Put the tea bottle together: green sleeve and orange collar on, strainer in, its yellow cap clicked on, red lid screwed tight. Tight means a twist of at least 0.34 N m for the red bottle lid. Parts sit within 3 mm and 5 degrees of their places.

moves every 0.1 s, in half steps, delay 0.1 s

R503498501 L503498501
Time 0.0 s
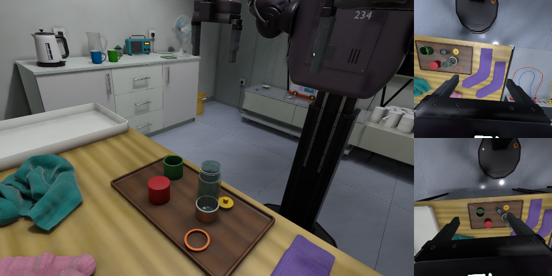C527 R507523406500600500577500436110e509442482 L555515327500600500577500436110e630439345

B500500496
B500500485
B500500469
L502500503 B500500455
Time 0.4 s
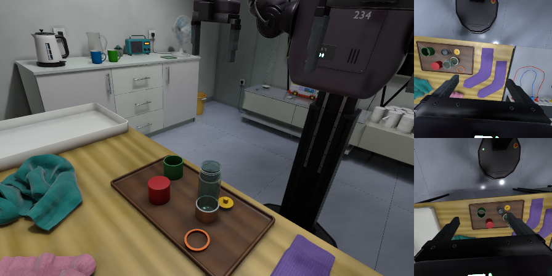C527 R506523409500600500575500434110e510442484 L552515328500600500575500434110e628439345

B500500444
B500500436
B500500430
B500500429
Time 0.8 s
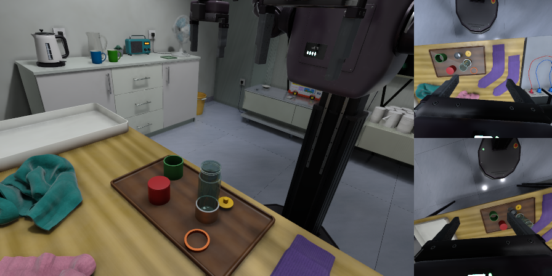C527 R502523429500600500562500421110e518442500 L533515341500600500562500421110e612439343

B500500431
B500500436
B500500445
B500500457
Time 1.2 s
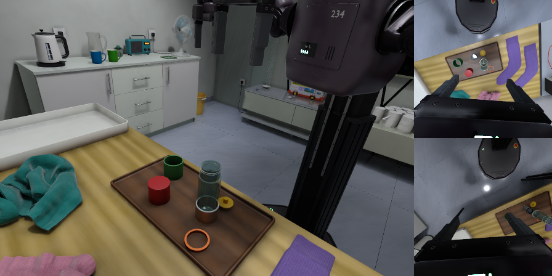C527 R502523451500600500545500410110e533442518 L514515360500600500545500411110e592439346

B500500471
B500500486
hold
hold
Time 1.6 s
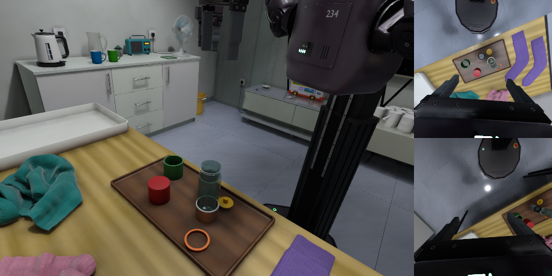C527 R503523460500600500538500407110e540442526 L508515367500600500538500407110e582439348

hold
hold
hold
R498510492490468508475 L499508503500506500465
R492522482481436515500 L497518506500512500500
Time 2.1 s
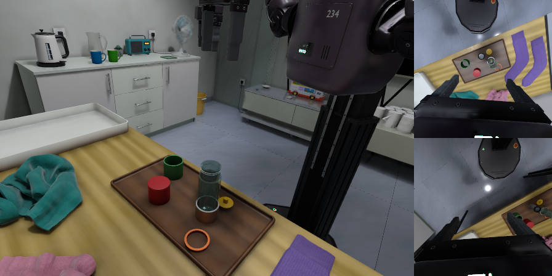C527 R503523459500600500538500407110e540442525 L508515367500600500538500408110e583439348

R491526480479424521500 L492528511500518500500
R493524479481422524500 L489536513500522500500
R492524477482422526500 L487546514500526500500
R492524477483424528500 L485550515501532502500
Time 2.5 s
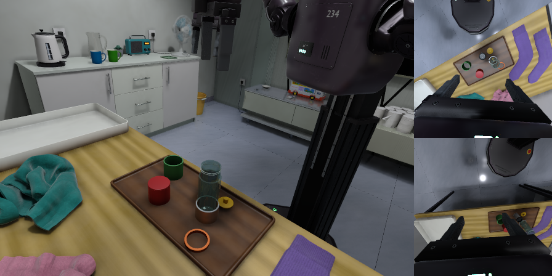C527 R500528455490598483580498440085e541449534 L506521369501600500526500403099e579441348

R492524477484426532500 L484552516501534502500
R495522478485426536500 L484554516500532500500
R495522478486426537500 L485554518500532500500e463530504
R495522478486428540500 L485552518499534503500
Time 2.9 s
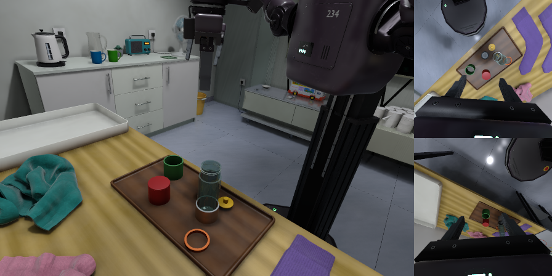C527 R498534450483592464599515492085e541460544 L502533373501600500502500400075e573446349

R495522478486430545500 L484552516501534502500
R495522478488432548500 L484552516500532500500
R494520481490436547500e498614529 L484552516500532500500
R496520481490440547500 L486550517501532502500
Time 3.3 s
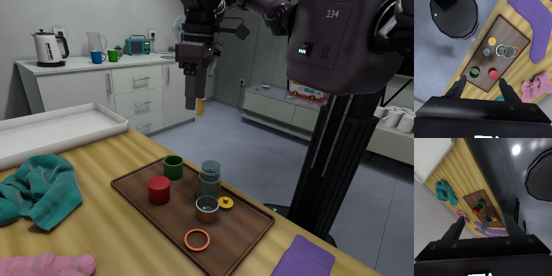C527 R496539445480581445580546539085e542478552 L498545377500600500476500403075e566451350

R496520481490442551500e507664505 L485548515501530502500e469536506
R498520480489442554500 L485550515500530500500
R499522482490444556500 L485552515500532500500
R498520480488444561500 L485552518501532502500e469540515
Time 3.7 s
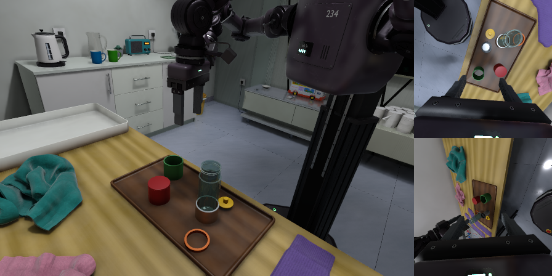C527 R494544441480568429534573560085e544512554 L494556380501600500454500411075e560458353

R498520480488446564500 L484552516501532502500e468544513
R497520479488448564500 L484554516500534500500e470544519
R496520481487450567500 L484552516499534503500e471546518
R496520481483452569500 L485554518501534502500e473550517
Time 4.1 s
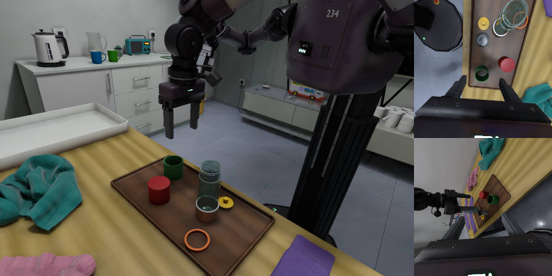C527 R493548437484552416473579554085e551524553 L490568384500600500433500426075e554466356

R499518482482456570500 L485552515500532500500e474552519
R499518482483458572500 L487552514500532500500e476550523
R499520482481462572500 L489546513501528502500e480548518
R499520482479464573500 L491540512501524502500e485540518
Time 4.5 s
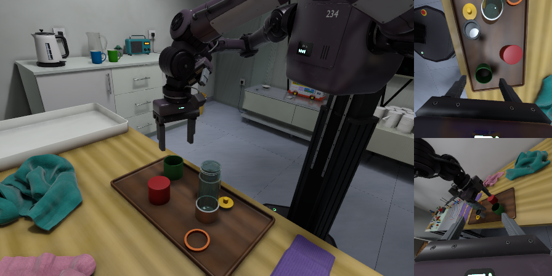C527 R492553433492534406422556527085e552526552 L486580388501600500417500445075e549477360

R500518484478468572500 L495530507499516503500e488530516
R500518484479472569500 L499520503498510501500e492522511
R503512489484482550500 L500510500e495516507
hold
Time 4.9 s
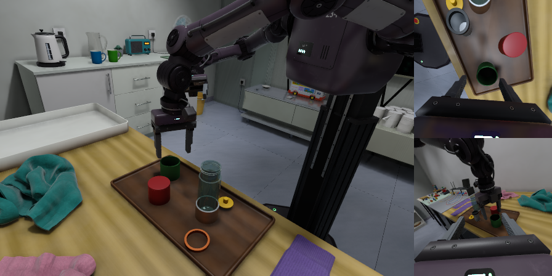C527 R491558429502517401400509499085e548530548 L484587390500600500410500457075e546483362

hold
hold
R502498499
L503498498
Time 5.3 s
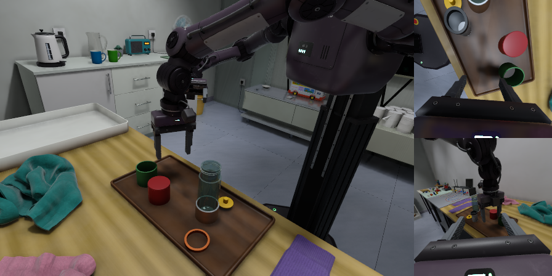C527 R491558429504514401400500496085e547531548 L484588390500600500410500457075e546484362

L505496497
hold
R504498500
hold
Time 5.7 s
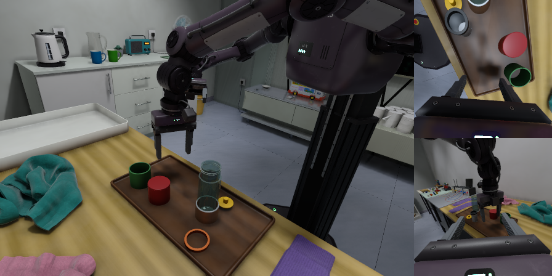C527 R491559429504514401400500496085e547531548 L484587390500600500410500457075e546483362

hold
B502500500
B509500500
B520500500
R498500497500498500500 B530500500
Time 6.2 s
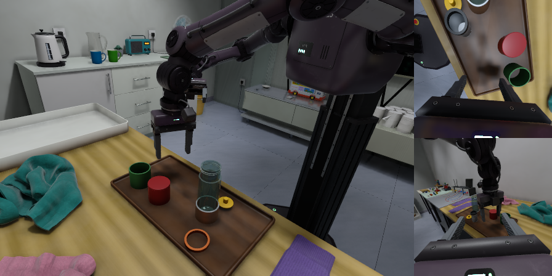C527 R491558429504514401400500496085e546531547 L483587389500600499410499457075e545483361

R495502496 B535500500
B533500500
B524500500
B511500500
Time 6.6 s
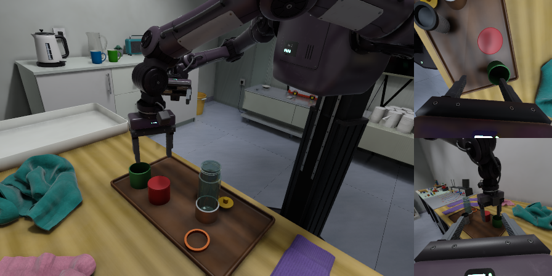C527 R476559423505514401400501495085e532531541 L469588383500600500410500457075e532484356

hold
hold
hold
hold
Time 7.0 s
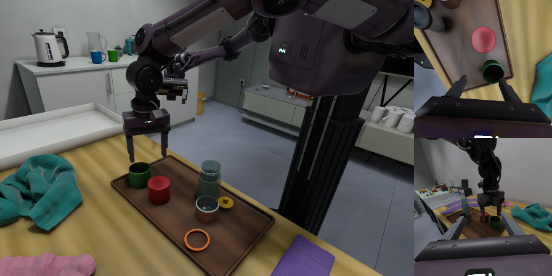C527 R476558422505514401400500495085e530530541 L468587383499600499410499457075e530483354

hold
hold
hold
hold
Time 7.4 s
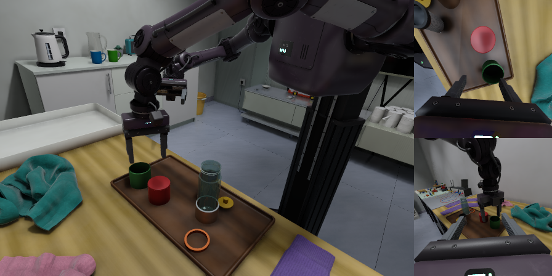C527 R474559422505514401400500495085e530531541 L467588383500600500410500457075e530483355

hold
L499490494500516500500
L491482489500534500500e499500503
L485486481500550500500e497510504
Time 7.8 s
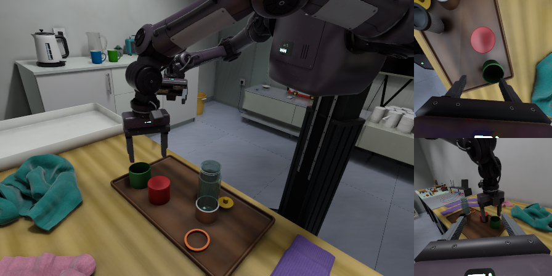C527 R475558422505514401400500495085e530531541 L467587382500600500408500461075e530483355

L483500477500558500500e494518510
L486512483500552500500e493520513
L493518488500538500500e494522510
L499512494500520500500e495518507
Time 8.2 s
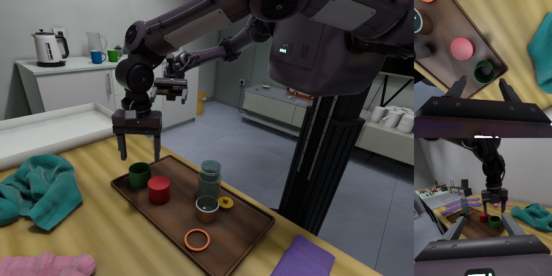C527 R475559422505514401400500495085e530531541 L463586379500600500400500499075e529485356

hold
hold
hold
hold
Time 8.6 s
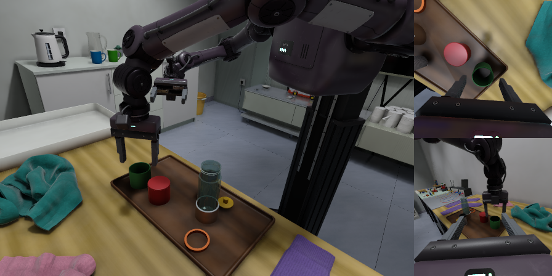C527 R475559422505514401400500495085e530530541 L463588378500600500400500508075e529487356

hold
L503522498
L503542498e494548506
L503548501e493552508
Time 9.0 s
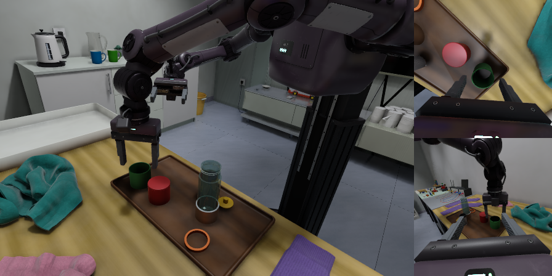C527 R475558422505514401400500495085e530530541 L463592378500600499400500508075e529488356

L503540498e496534514
L503520501
hold
L503500498
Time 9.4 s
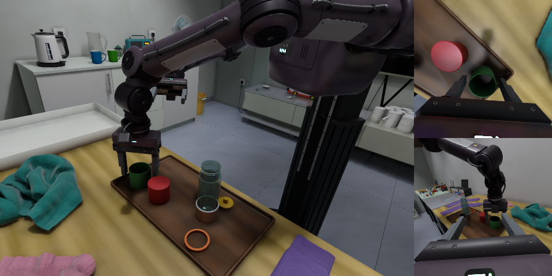C527 R475558422505514401400500495085e530531541 L463598378500600500400500508075e528495357

L503498498501500502460
L503498498501500502460
L502498499500500500460
hold
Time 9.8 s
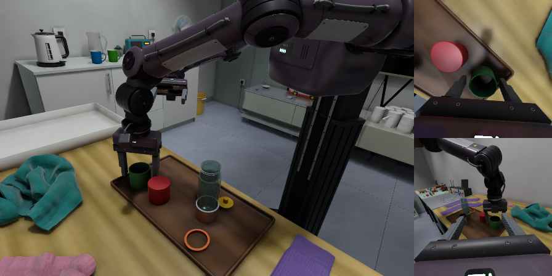C527 R475559422505514401400500495085e530531541 L463598378500600500400500508074e528495357

L504498500500500500460
L504498500500500500460
L503494498500500500490
L505474497500500500490
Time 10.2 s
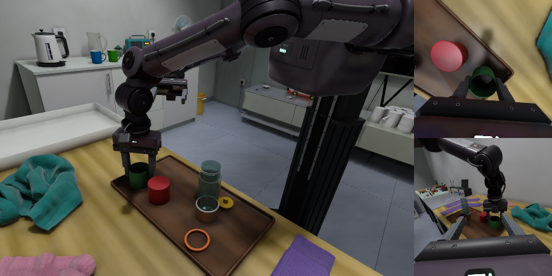C527 R475559422505514401400500495085e530531541 L463598378500600500400500508056e528495357

L505450497500500500490
L512424493
L522404490
L531398482
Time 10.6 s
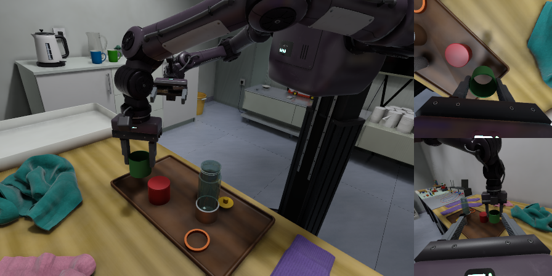C527 R475559422505514401400500495085e530531541 L464586377500600500400500508056e529489354

L544404476
L558416468
L570428461e554448436
L582444454e561454434
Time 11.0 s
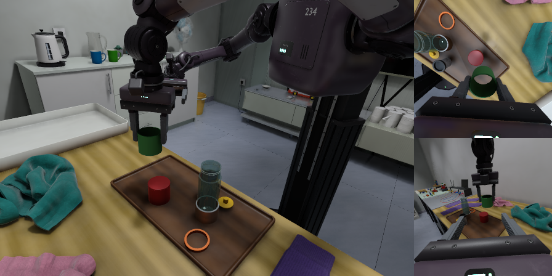C527 R475559422505514401400500495085e530531541 L474566371499600500400500508056e537475342

L590456452
L594468450
L594478447
L593490448
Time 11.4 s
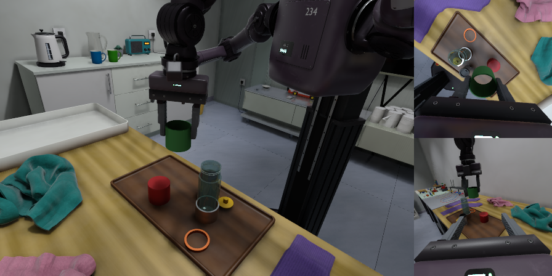C527 R475558422505514401400500495085e530531541 L493557361499600500400499508056e553467326

L586500452
L561514466e549506466
L538524481e524508482
L517518493
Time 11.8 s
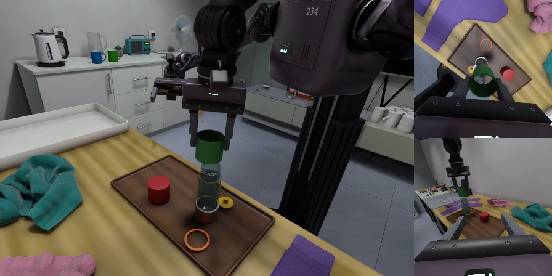C527 R475558422505514401400500495085e530531541 L508558352500600500400500508056e568467315

hold
L500500500
hold
hold
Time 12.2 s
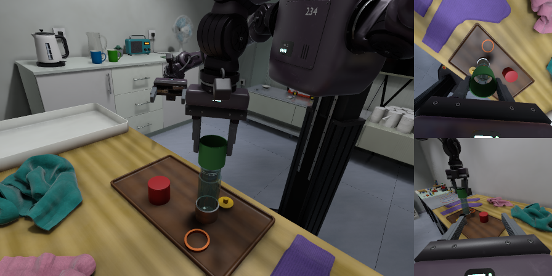C527 R475558422505514401400500495085e530531541 L509560352500600500400500508056e569468314

hold
L502512499
L502526499
L502532499
L503530501
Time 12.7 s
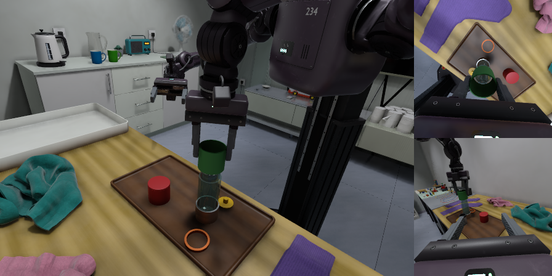C527 R475559422505514401400500495085e530531541 L509564352500600500400500508056e568470314

L504522500
L504516500
L503510501501500502500
L503506501
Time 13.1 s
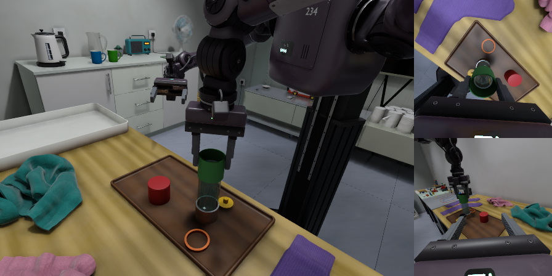C527 R475558422505514401400500495085e530531541 L509569352500600500400500508056e567472313

L502504499
L502504499
hold
hold
L502522499
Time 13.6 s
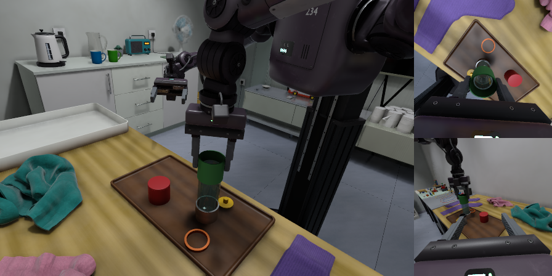C527 R475558422505514401400500495085e530531541 L509570352500600500400500508056e567473313

L502542499
L503556498e480522504
L503568498e478526505
L503570498
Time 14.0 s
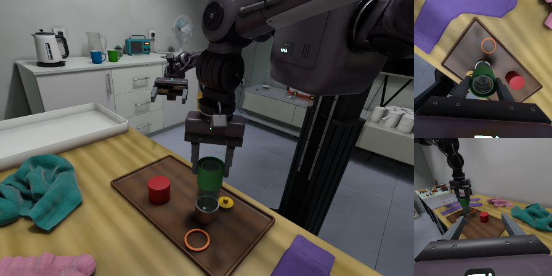C527 R475558422505514401400500495085e530531541 L509575352500600500400500508056e565475313

L503564498
L503552498
L503542498
L503536498
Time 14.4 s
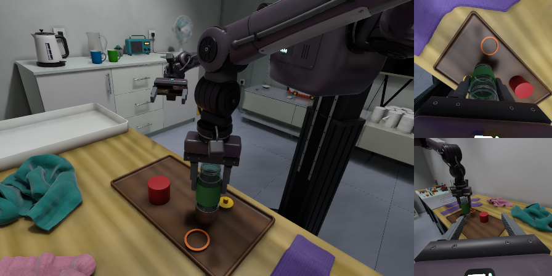C527 R475558422505514401400500495085e530531540 L509586352500600500400500508056e562480314

L503534498
L503534498
L503536498
hold
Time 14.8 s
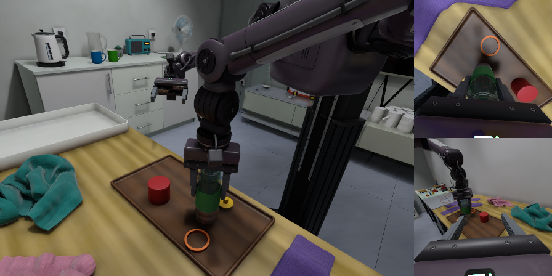C527 R475558422505514401400500495085e530531540 L509589352500600500400500508056e560482314

L503536498
hold
hold
L506516499
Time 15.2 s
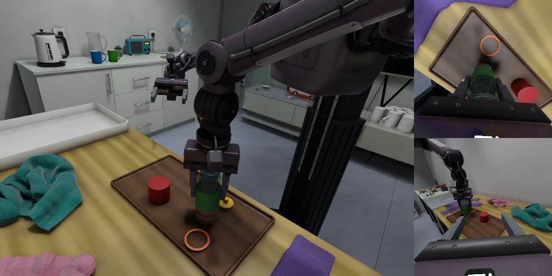C527 R475558422505514401400500495085e530531540 L509590352500600500400500508056e560483314

L505502497
L506500499
L506500499500500500516
hold
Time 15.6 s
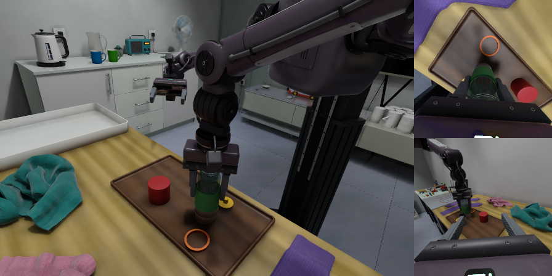C527 R474559422504514401400500496085e530531541 L509590352500600500400500508056e561483314

hold
hold
hold
hold
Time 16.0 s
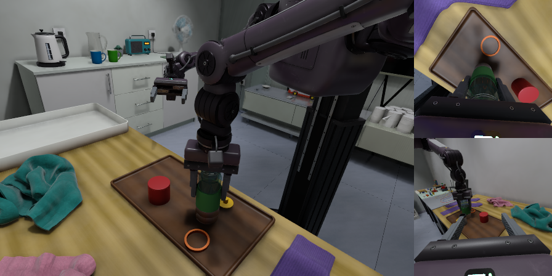C527 R475558422505514401400500495085e530531541 L509590352500600500400500508064e561482314

L501498497500502500500
L499486487500514500500
L494474473501528502500
L489470451501546502500e520488491
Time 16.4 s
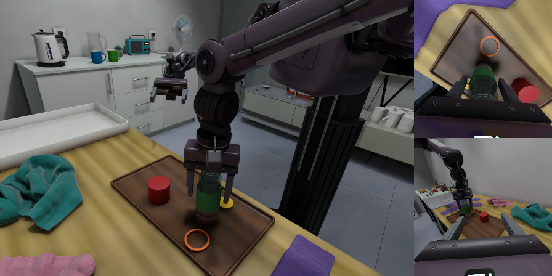C527 R475558422505514401400500495085e530531541 L509589351500600500401500512072e561482314

L486476434500560500500e518490492
L487496436500560500500e510502494
L490518449500554500500e502520495
L494546464500554500500e493538495
